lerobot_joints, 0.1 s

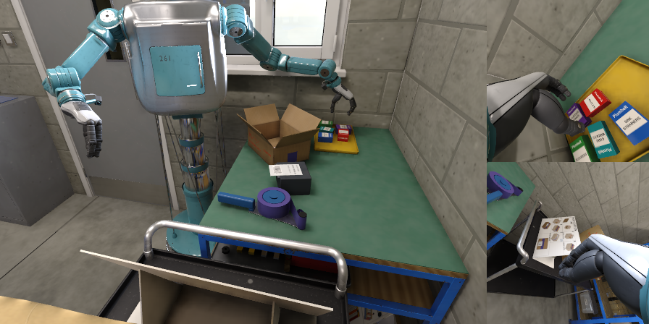R joints 45 36 -41 93 49 -53 -14, 584 -182 1092, 35 -3 -94, 66 71 22, 0, tips 15 41 124, 22 51 125, 5 50 125. L joints -45 31 64 85 36 -58 18, 19 749 964, -17 -1 -99, -34 -94 7, 63, tips 15 -8 125, 21 -86 125, 4 -86 126. Torso joints 473. Base. Camera 1249 176 1409, -87 6 -49, 8 100 -3
{"right_j1.pos": 44.9, "right_j2.pos": 35.9, "right_j3.pos": -41.4, "right_j4.pos": 92.6, "right_j5.pos": 48.7, "right_j6.pos": -52.8, "right_j7.pos": -14.3, "right_grip.pos": 0, "right_thumb_x.pos": 14.7, "right_thumb_y.pos": 40.6, "right_thumb_z.pos": 124.4, "right_index_x.pos": 21.6, "right_index_y.pos": 50.6, "right_index_z.pos": 125.5, "right_middle_x.pos": 4.5, "right_middle_y.pos": 49.7, "right_middle_z.pos": 125.2, "left_j1.pos": -45.2, "left_j2.pos": 31.3, "left_j3.pos": 64.1, "left_j4.pos": 84.6, "left_j5.pos": 36.1, "left_j6.pos": -57.6, "left_j7.pos": 18.4, "left_grip.pos": 66, "left_thumb_x.pos": 15.2, "left_thumb_y.pos": -7.6, "left_thumb_z.pos": 124.6, "left_index_x.pos": 21.3, "left_index_y.pos": -85.7, "left_index_z.pos": 125.4, "left_middle_x.pos": 4.2, "left_middle_y.pos": -86.0, "left_middle_z.pos": 125.6, "t1.pos": 473.0, "forward.pos": 0.0, "left.pos": 0.0, "turn_left.pos": 0.0}

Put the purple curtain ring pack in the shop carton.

{"right_j1.pos": 44.9, "right_j2.pos": 35.9, "right_j3.pos": -41.5, "right_j4.pos": 92.6, "right_j5.pos": 48.7, "right_j6.pos": -52.9, "right_j7.pos": -14.3, "right_grip.pos": 0, "right_thumb_x.pos": 15.5, "right_thumb_y.pos": 43.4, "right_thumb_z.pos": 123.8, "right_index_x.pos": 21.2, "right_index_y.pos": 47.9, "right_index_z.pos": 124.5, "right_middle_x.pos": 4.6, "right_middle_y.pos": 49.3, "right_middle_z.pos": 124.6, "left_j1.pos": -41.2, "left_j2.pos": 33.4, "left_j3.pos": 61.1, "left_j4.pos": 71.6, "left_j5.pos": 31.5, "left_j6.pos": -48.2, "left_j7.pos": 16.2, "left_grip.pos": 66, "left_thumb_x.pos": 15.3, "left_thumb_y.pos": -7.5, "left_thumb_z.pos": 124.6, "left_index_x.pos": 21.2, "left_index_y.pos": -86.2, "left_index_z.pos": 125.4, "left_middle_x.pos": 4.3, "left_middle_y.pos": -86.6, "left_middle_z.pos": 125.6, "t1.pos": 473.0, "forward.pos": -0.1, "left.pos": 0.0, "turn_left.pos": 0.0}
